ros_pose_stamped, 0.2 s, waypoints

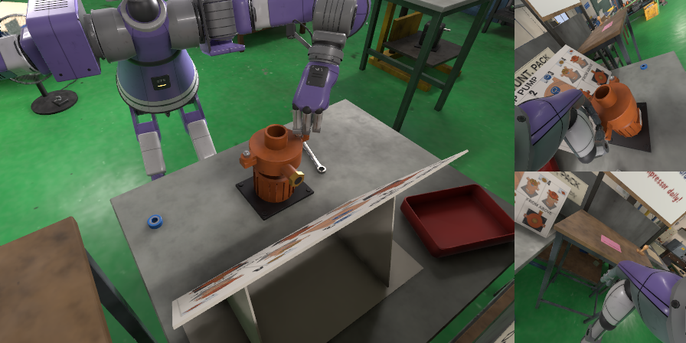R 419 -434 217, 0 0 -100, 100 0 0, 96, tips 15 -12 123, 21 106 124, 4 106 125, -13 107 122. L 509 237 143, 0 1 -100, -74 67 1, 3, tips 17 -34 107, 18 -60 108, 6 -43 74, -10 -40 66. Base. Camera 959 -34 550, -66 24 -71, 36 93 -2
right_pose: {position: {x: 0.4195, y: -0.4338, z: 0.2170}, orientation: {x: 0.707, y: 0.707, z: 0.000, w: 0.000}}
right_gripper: {position: 0.0960}
right_thumb: {thumb_x: 0.0149, thumb_y: -0.0120, thumb_z: 0.1231}
right_index: {index_x: 0.0211, index_y: 0.1056, index_z: 0.1242}
right_middle: {middle_x: 0.0039, middle_y: 0.1063, middle_z: 0.1253}
right_ring: {ring_x: -0.0126, ring_y: 0.1067, ring_z: 0.1216}
left_pose: {position: {x: 0.5091, y: 0.2369, z: 0.1427}, orientation: {x: -0.404, y: 0.915, z: 0.006, w: 0.003}}
left_gripper: {position: 0.0028}
left_thumb: {thumb_x: 0.0172, thumb_y: -0.0338, thumb_z: 0.1067}
left_index: {index_x: 0.0180, index_y: -0.0601, index_z: 0.1082}
left_middle: {middle_x: 0.0061, middle_y: -0.0431, middle_z: 0.0736}
left_ring: {ring_x: -0.0099, ring_y: -0.0403, ring_z: 0.0659}
base: {forward: 0.0000, left: 0.0000, turn_left: 0.000}

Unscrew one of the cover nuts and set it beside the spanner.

right_pose: {position: {x: 0.4195, y: -0.4338, z: 0.2169}, orientation: {x: 0.707, y: 0.707, z: 0.000, w: 0.000}}
left_pose: {position: {x: 0.5105, y: 0.2365, z: 0.1427}, orientation: {x: -0.339, y: 0.941, z: 0.001, w: 0.000}}
left_gripper: {position: 0.0002}
left_thumb: {thumb_x: 0.0182, thumb_y: -0.0348, thumb_z: 0.1047}
left_index: {index_x: 0.0190, index_y: -0.0541, index_z: 0.1052}
left_middle: {middle_x: 0.0061, middle_y: -0.0431, middle_z: 0.0715}
left_ring: {ring_x: -0.0099, ring_y: -0.0403, ring_z: 0.0639}
base: {forward: -0.0001, left: 0.0000, turn_left: 0.000}
